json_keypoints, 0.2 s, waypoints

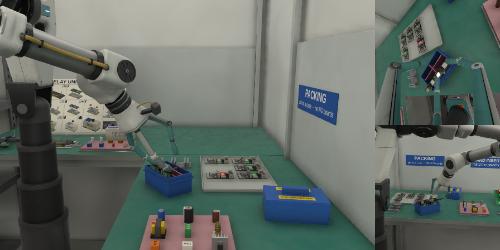R 455 -205 894, 49 37 -79, -63 -48 -62, 53, tips 0 -32 199, 29 16 199, -29 15 199. Camera 522 -1037 1162, -1 98 -20, 100 1 0
{"arm": {"points": [395.9, -249.9, 988.3, 477.4, -187.7, 916.1, 431.7, -222.2, 871.4], "thumb": [0.0, -32.0, 199.3], "index": [29.0, 16.0, 199.4], "middle": [-29.3, 15.4, 199.3]}}

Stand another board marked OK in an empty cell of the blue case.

{"arm": {"points": [396.1, -250.0, 998.3, 479.1, -186.6, 927.5, 430.3, -223.4, 879.8], "thumb": [0.0, -34.5, 199.3], "index": [30.9, 17.9, 199.7], "middle": [-30.8, 17.4, 199.3]}}
